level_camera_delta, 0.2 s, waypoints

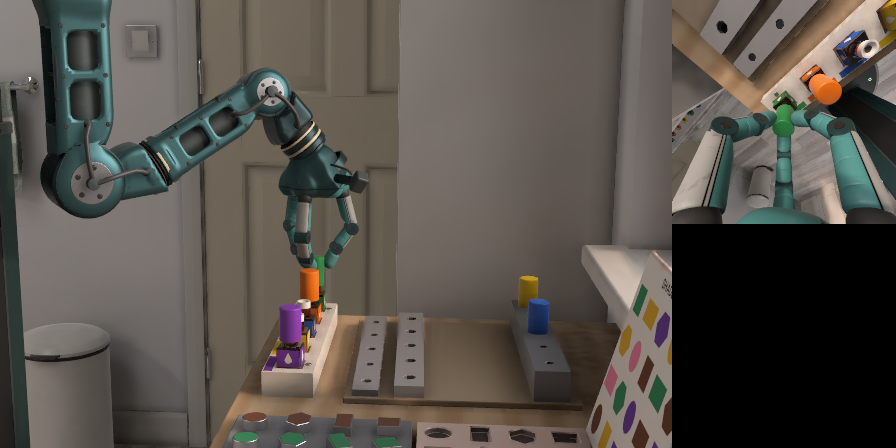R -30 321 1380, 0 100 0, -98 0 -21, 20, tips 0 -19 152, 16 9 152, -16 9 152. Base. Camera 422, 0 19 98, 100 0 0

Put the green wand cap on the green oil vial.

R500504499500511500485t500510495i489492494m514492493 B500500500
